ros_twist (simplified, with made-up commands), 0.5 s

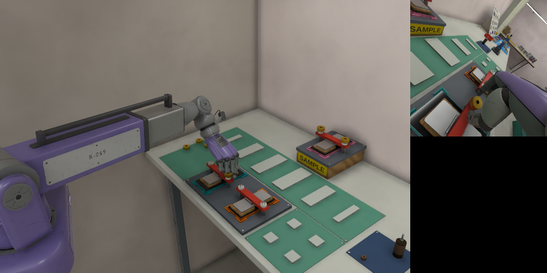R 629 192 67, 0 0 -100, 37 -93 0, 20, tips 15 21 122, 15 75 123, 7 36 87, -8 32 78, -18 32 70. Base. Camera 274 -715 766, 26 83 -50, 94 -34 -7

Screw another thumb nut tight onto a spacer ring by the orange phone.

twist: {linear: {x: 0.018, y: 0.168, z: 0.022}, angular: {x: -0.01, y: 0.01, z: 0.98}}
gripper: {position: 0.020}
thumb: {thumb_x: 0.000, thumb_y: 0.002, thumb_z: -0.001}
index: {index_x: 0.001, index_y: -0.001, index_z: 0.000}
middle: {middle_x: -0.002, middle_y: -0.001, middle_z: 0.000}
ring: {ring_x: 0.000, ring_y: 0.000, ring_z: 0.000}
little: {little_x: 0.000, little_y: 0.000, little_z: 0.000}
cmd_vel: {linear: {x: 0.000, y: 0.000}, angular: {z: 0.000}}
